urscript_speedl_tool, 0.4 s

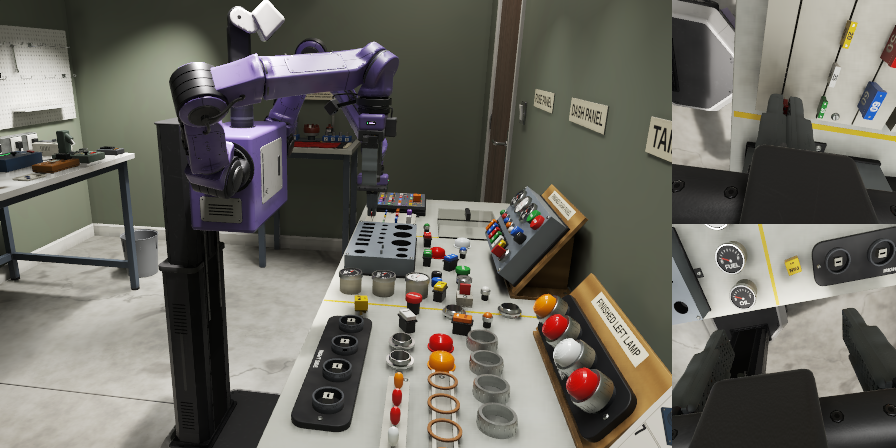R 76 217 1076, 0 100 0, -17 0 -99, 94. L 121 461 1675, 0 100 0, 99 0 -17, 4. Base. Camera 520, 0 29 96, 100 -1 0

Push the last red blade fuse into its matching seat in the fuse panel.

speedl(in_tool([0.000, 0.000, 0.000, 0.00, 0.00, 0.00]), a=5) # right
rq_move(0) # right
speedl(in_tool([0.203, 0.012, -0.034, -0.01, 0.00, 0.00]), a=5) # left
rq_move(255) # left
set_base([0.000, 0.000, 0.000])
